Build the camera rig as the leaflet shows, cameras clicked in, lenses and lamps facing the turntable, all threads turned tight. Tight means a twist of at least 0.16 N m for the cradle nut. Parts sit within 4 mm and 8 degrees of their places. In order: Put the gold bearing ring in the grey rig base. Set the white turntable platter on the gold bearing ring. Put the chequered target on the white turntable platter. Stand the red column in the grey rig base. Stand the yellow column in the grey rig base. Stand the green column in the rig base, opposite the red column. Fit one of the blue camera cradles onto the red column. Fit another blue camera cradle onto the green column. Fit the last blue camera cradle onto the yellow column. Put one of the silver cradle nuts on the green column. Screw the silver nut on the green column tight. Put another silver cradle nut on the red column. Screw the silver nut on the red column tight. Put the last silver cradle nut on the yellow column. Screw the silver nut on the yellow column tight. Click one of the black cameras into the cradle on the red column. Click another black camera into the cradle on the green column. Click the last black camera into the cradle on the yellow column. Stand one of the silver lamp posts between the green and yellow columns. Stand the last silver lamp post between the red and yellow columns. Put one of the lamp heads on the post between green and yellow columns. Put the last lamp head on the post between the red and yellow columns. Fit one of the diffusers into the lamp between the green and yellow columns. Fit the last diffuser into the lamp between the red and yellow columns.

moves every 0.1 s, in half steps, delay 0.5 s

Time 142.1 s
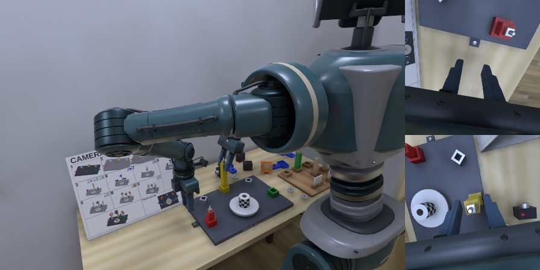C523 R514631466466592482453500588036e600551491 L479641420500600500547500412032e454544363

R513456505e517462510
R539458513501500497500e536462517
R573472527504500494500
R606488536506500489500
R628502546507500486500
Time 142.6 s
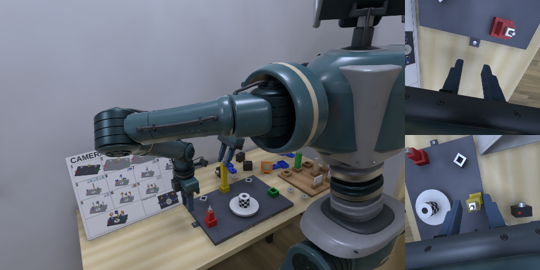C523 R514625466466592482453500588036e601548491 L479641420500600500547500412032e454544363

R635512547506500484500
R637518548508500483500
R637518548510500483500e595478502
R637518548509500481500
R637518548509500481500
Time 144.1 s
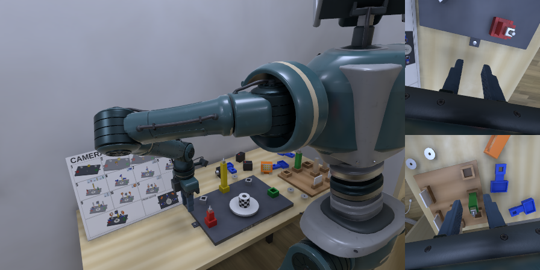C523 R597627496497600499453500588036e665536491 L479641420500600500547500412032e454544363

hold
hold
R498522501
R498544501
R500552500501500497500
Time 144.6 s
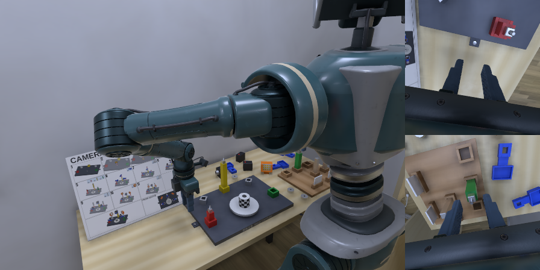C523 R604632498500600500453500588036e669539489 L479641420500600500547500412032e454544363

R500542500
R500526500500500500500
R500514500
hold
hold
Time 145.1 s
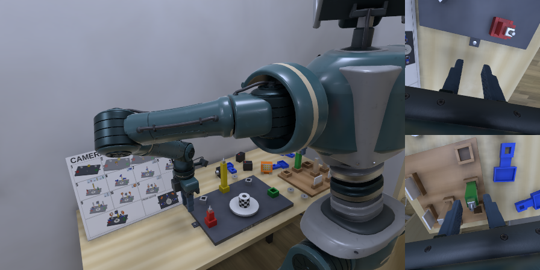C523 R604638499500600500452500588036e667541490 L479641420500600500547500412032e454545363

hold
R502500499500500500464
hold
R500500500
hold
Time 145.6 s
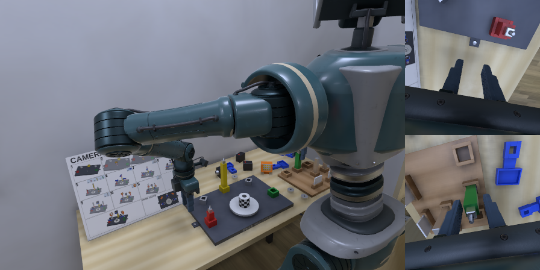C523 R604643499500600500452500588036e665544491 L479641420500600500547500412032e454544363

hold
hold
R500496500
R500488500
R500476500
R500464500
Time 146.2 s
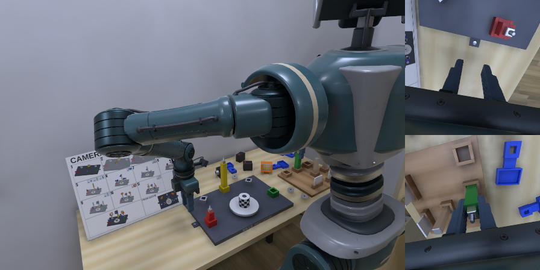C523 R604643499501600500452500588019e665544491 L479641420500600500547500412032e454545363

R491458491
R475456474
R454460450e472482515
R430470426
R416480410
R411488404
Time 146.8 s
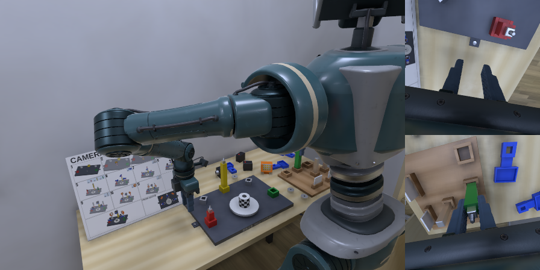C523 R604637498500600500452500588019e667542490 L479641420500600500547500412032e454544363

R409492403
R410498400e377518518
R416506408500502500500e379520508
R425514419e386526496
R443520440
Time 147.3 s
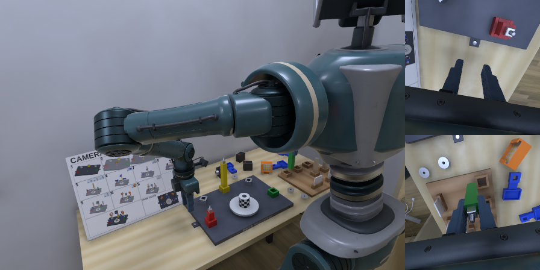C523 R588629481501600500452500588019e656540495 L479641420500600500547500412032e454544363

R467522464
R486520484
hold
hold
hold
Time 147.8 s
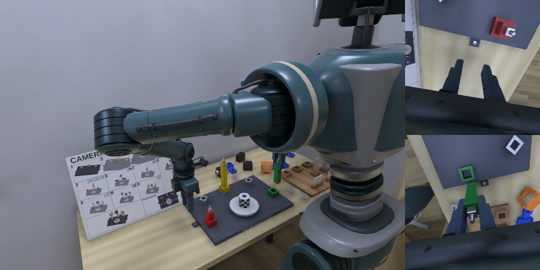C523 R565631456501600500453500588019e620547497 L479641420500600500547500412032e454544363

hold
R500506500
R500512500498500501500
R500518500
R501518502
R500512500
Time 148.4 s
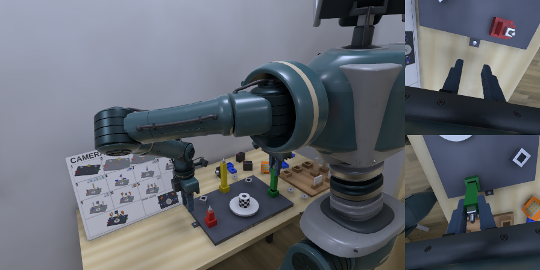C523 R563634454501600500453500588019e618550496 L479641420500600500547500412032e454544363

hold
R500500500
hold
R500502500
R500512500
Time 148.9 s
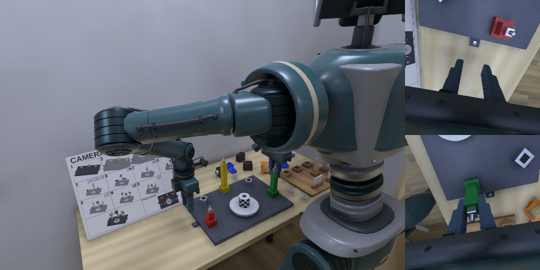C523 R563637455501600499453501588019e618552496 L479641420500600500547500412032e454544363

R500520500
R500522500
R500520500
hold
R500504500
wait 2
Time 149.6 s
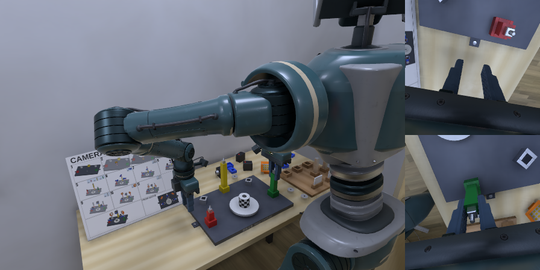C523 R563640455501600499453501588019e618554496 L479641420500600500547500412032e454544363

R500504500500500500525 L500500500500500500512
hold
hold
hold
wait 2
R500496500 L500494504
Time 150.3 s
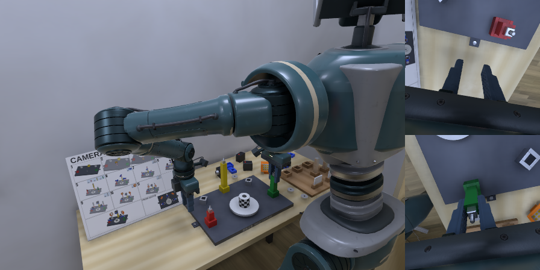C523 R563642455501600500453501588025e617555495 L479641420500600500547500412041e454544363

R500488500 L503484512500498500500
R500480500 L510476537499492498500
R500472500 L516474572502480495500
R501464502 L522478604504466494500
R501456502 L526488624508456492500
